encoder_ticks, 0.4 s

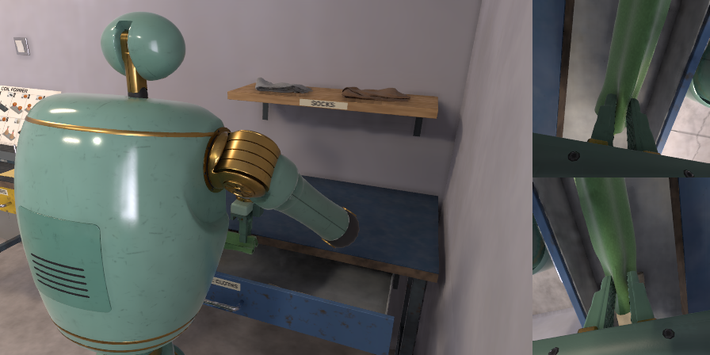R joints 54 31 -64 125 107 -135 38, 368 -103 817, -1 5 -100, 100 1 0, 16. L joints 62 29 -73 122 104 -126 39, 367 77 817, 0 -5 -100, -100 -1 0, 14. Torso joints 266. Base. Camera -543 -535 1390, 86 35 -36, 38 -92 2
2657,2401,1325,3465,3263,510,2479,16,2750,2375,1218,3439,3231,615,2496,14,266,0,0,2048

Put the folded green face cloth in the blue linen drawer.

2539,2379,1359,3401,3100,567,2346,14,2646,2365,1227,3380,3087,672,2393,11,266,0,0,2048
